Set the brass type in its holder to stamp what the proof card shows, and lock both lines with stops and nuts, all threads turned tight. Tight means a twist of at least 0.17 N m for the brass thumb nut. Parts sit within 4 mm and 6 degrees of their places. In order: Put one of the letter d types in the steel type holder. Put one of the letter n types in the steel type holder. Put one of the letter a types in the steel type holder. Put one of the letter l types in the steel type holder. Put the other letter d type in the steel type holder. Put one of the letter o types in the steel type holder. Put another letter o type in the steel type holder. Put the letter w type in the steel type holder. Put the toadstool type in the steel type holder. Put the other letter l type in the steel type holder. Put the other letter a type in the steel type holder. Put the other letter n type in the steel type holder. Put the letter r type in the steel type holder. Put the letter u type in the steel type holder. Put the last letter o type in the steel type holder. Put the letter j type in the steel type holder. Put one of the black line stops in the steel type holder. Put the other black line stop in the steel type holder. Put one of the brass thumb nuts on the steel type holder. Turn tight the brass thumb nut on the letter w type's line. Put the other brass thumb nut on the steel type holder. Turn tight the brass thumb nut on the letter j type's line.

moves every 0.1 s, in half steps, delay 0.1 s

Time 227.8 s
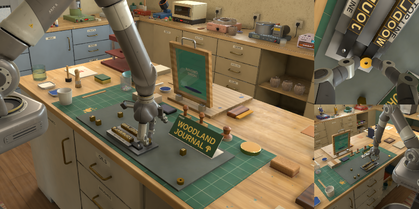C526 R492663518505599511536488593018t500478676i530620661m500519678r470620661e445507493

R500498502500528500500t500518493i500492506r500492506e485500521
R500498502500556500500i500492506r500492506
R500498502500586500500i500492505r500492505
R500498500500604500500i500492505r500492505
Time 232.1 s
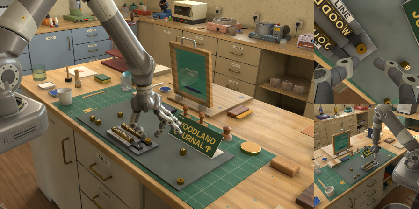C526 R494655513512599501599488503027t500474675i530619662m500524678r470617663e426507512

Ri500503497r500507495
Ri500506494r500504497
hold
Rt500499501i500505496
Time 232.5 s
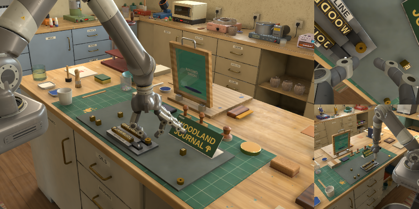C526 R494655513512599500599488503027t500474675i530618663m500524678r470623658e426507512

Rt500490504i500505496m500510503r500502498
Rt500469507i500505496m500531506
Rt500447504i500504497m500550504
Rt500445498m500550498
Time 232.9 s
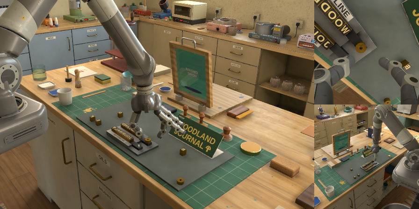C526 R494655513512599500599488503080t500449682i530623659m500552684r470622659e426507512

Rt500458494i500502498m500539494
Rt500478494
Rt500490496
hold
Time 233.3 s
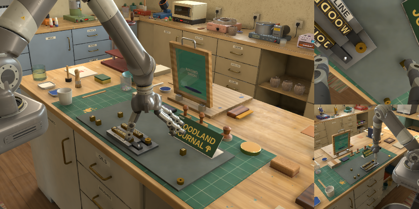C526 R494655513512599500599488503152t500410677i530624657m500590679r470622659e426507512

Rt500502498m500496499r500502498
Rt500511499m500488500
R502500498
R502500496t500510499m500489499
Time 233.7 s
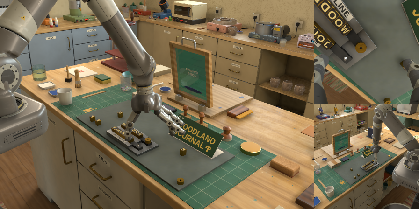C526 R494655513512599500599488502139t500417676i530625657m500580679r470622660e426507512

R504500492500498500500t500508499m500490499
R505500488500496500500t500507500m500489500
R509498481500494502500t500507500m500488500
R513498475500492502500t500507500m500488500
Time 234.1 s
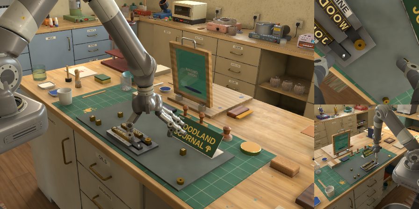C526 R495655510511599501599489505118t500426676i530625657m500567678r470621660e428507510

R516500471500492502500t500507500m500488500
R516500467500492502500t500508500m500488500
R518500465500490502500t500508500m500488500
R520500461500488500500t500509499m500488496
